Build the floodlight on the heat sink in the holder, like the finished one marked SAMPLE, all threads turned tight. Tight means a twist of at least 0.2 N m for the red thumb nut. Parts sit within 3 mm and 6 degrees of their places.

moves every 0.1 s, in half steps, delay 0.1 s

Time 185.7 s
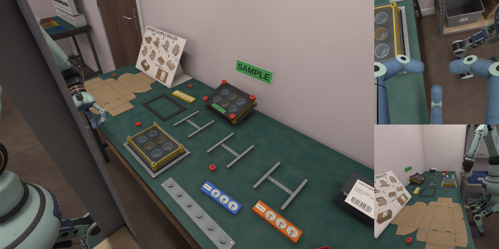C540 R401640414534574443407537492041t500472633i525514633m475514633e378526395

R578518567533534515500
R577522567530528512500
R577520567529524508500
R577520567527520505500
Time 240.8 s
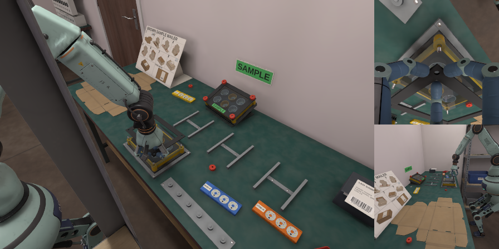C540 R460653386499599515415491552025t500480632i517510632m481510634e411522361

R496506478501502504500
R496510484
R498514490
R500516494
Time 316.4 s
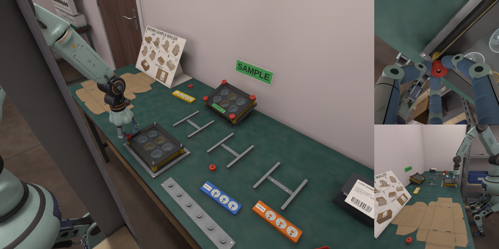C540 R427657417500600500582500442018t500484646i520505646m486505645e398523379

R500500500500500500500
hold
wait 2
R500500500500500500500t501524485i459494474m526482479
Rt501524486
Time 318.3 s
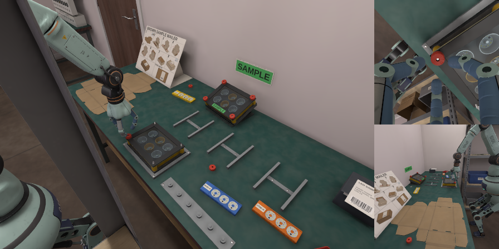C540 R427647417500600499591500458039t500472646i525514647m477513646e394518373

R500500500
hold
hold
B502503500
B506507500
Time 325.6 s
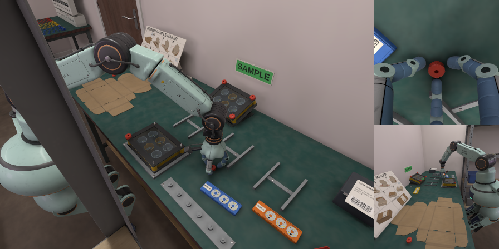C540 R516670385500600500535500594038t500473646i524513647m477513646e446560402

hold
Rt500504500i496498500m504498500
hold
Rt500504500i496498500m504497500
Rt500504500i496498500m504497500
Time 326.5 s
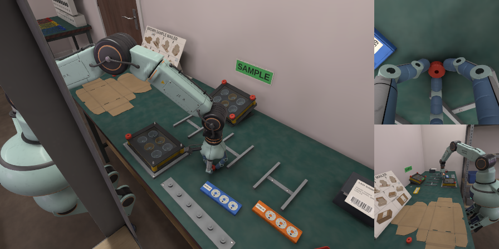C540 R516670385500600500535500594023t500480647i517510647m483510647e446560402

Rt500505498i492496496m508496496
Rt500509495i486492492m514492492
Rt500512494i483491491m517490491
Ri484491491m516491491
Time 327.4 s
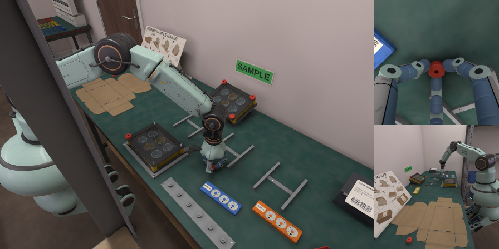C540 R516670385500600500535500594020t500481646i516509646m485508646e446560402

R459450498500478500500
R435464497501458502500
R418468497501448502500
R409468498500446500500
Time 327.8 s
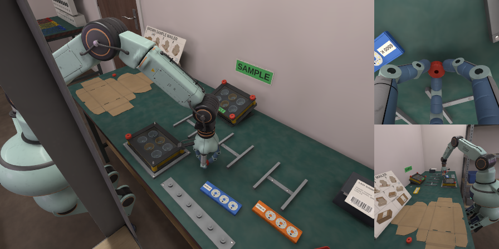C540 R508661384500600500519500598020t500481646i516509646m485508646e440548403

R406468499498444501500
R405468497499444503500
R405468497499444503500
R405470497499446503500
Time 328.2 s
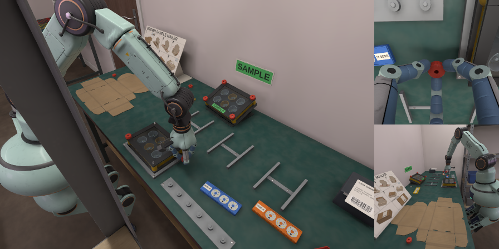C540 R487654384501600500477500597020t500481646i516509646m485508646e427532405

R403468498499446503500
R411472497501448502500
R433490497501460502500
R459508498499476503500
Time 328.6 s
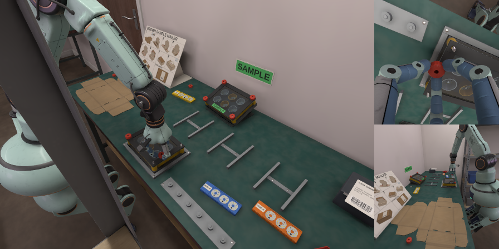C540 R466648383501600500440500580020t500481646i516509646m485508646e414520408

R481508501499488503500
R496502500
hold
hold
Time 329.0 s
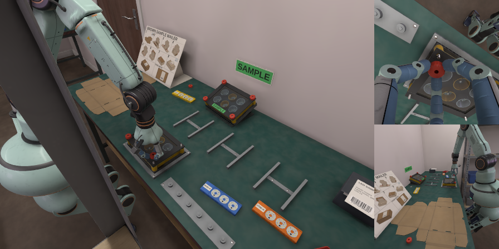C540 R461649383500600500431500572020t500481646i516509646m485508646e412519408

Ri485490492m514491492
hold
R500502500
R497506499
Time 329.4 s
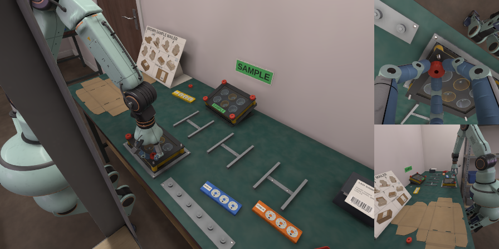C540 R461649383500600500431500573020t500481646i516508646m485508646e412519408

R497510499
R497510499
R497510499
R497510497
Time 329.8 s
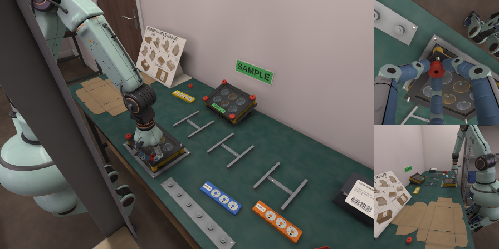C540 R460651383500600500431500573020t500481646i516508646m485509646e413519407

R497510499t500512494i484493492
R497510499
R497510499
R500510500
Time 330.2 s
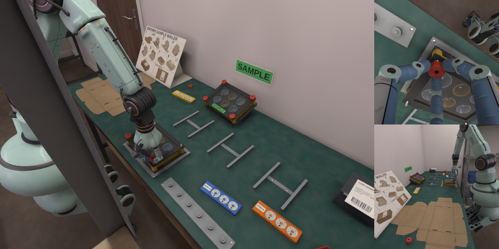C540 R460653382500600500431500573020t500481646i516509646m485509646e414520407

R500510500
R500508500
R500506500
R500506500
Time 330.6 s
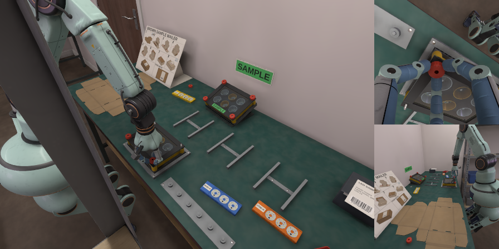C540 R459655382500600500431500573020t500481645i516509646m485509646e415521406

R500506500
R500506500
R500508500
R500508500
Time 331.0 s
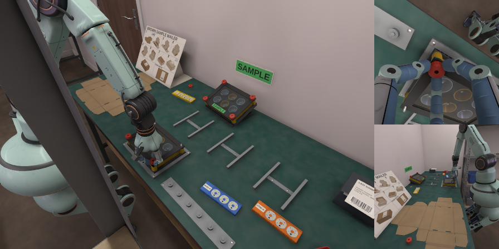C540 R459656382500600500431500573020t500481645i516509646m485509646e416522406

R500500500
hold
hold
R500500500t500511495m513490492
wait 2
R502500499502550499500
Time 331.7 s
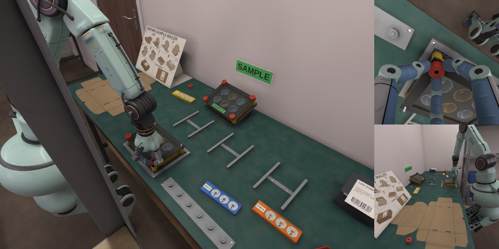C540 R459656382500600500431500573020t500481645i516509646m485508646e416522406

R502500499502600499500
R502500499500616500500
R502500499500618500500
R504500499500618500500
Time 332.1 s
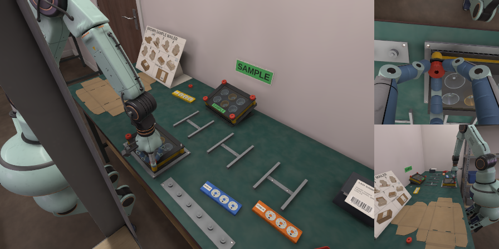C540 R460656382500600500494500600020t500481645i516509646m485508646e416522406

R503500497502618499500
R501500497502618499500
R501502497500620500500
R501502497500618500500
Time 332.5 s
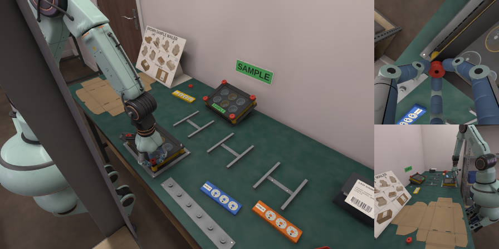C540 R460656382500600500566500575020t500481645i516508646m485508646e416522406

R501500497500618500500
R501500497502616499500
R501502497502618499500
R499500496500618500500
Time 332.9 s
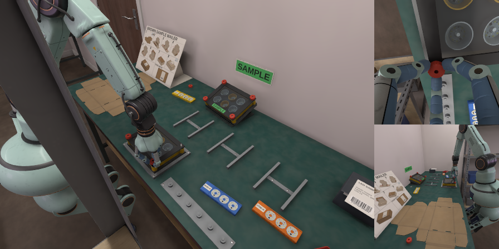C540 R460656382500600501599500484020t500481646i517508646m485508646e417522405

R499500498500616500500
R499502498499618498500i483494492m511490493
R499502498500618500500
R499500498500618500500
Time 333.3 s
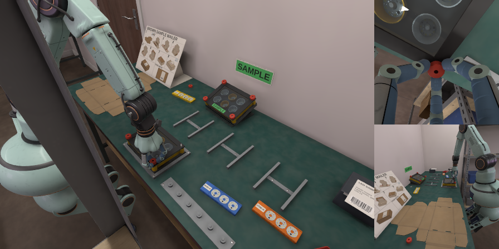C540 R459656382500600500549500413020t500481646i516508646m485508646e417522406

R499500498500618500500
R498502501502618499500
R498502501502618499500
R498500501500618500500
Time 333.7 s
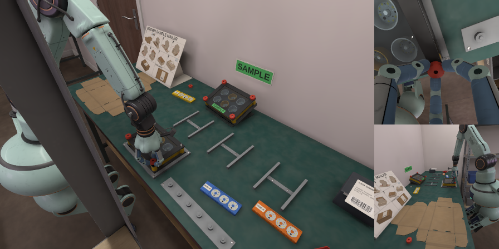C540 R459656382500600501463501407020t500481646i515508646m484507646e416522405

R498500501500616500500
R501502502500616500500
R501502502500618500500t500510496i489495495m510493495
R501500502500618500500t500503499i496498499m504498499
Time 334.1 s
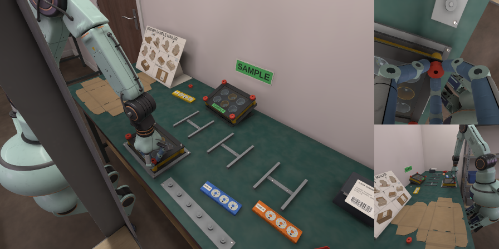C540 R459656382500600500408500460020t500481646i515509646m484507646e416522406

R503500501500602500500t500499500i501500500m499500500
R502502499500520500500t500496500i503501500m497501500
R501502497500438500500i502502499
R501502497500398500500
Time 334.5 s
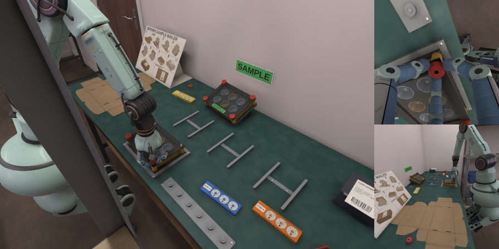C540 R459656382500600500402500517024t500479646i517509647m482509646e416522406

R502500499498390501500t500501500
R500500500498390501500t500501500
R500500500500388500500
R500500500500390500500
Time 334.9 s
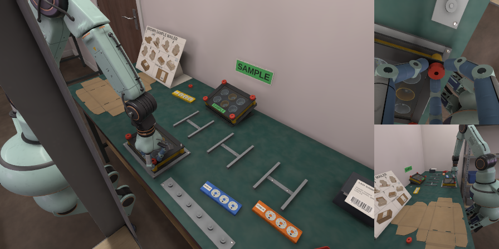C540 R460657382500600500419500441027t500478646i518511646m480509646e417522406

R500500500500390500500t500499501i502501501m499502500
R500500500500390500500
R500500500500392500500t500499500m498502500
R500500500498390501500t500499500i502501500m499502500
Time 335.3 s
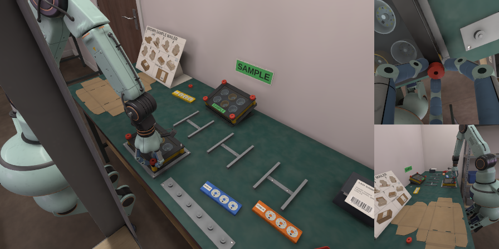C540 R460657382500600500489500401029t500477646i519511646m480510646e417522406

R500500500498388501500t500499500
R500500500500390500500
R500500500500390500500
R500500500500390500500
